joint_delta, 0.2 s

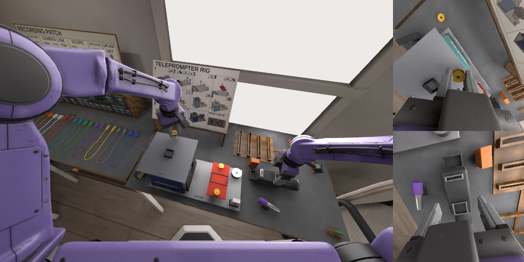R joints 149 51 -4 125 -66 -46 -25, 376 -356 913, 0 1 -100, 97 -25 -1, 76. L joints 142 -3 22 96 1 -57 73, 508 95 1038, 0 0 -100, 50 -87 0, 25. Torso joints 820. Base. Head 0 52. Camera 126 0 1529, 62 0 -78, 0 -100 0

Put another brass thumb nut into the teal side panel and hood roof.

L498494500508499513504475 B500500500
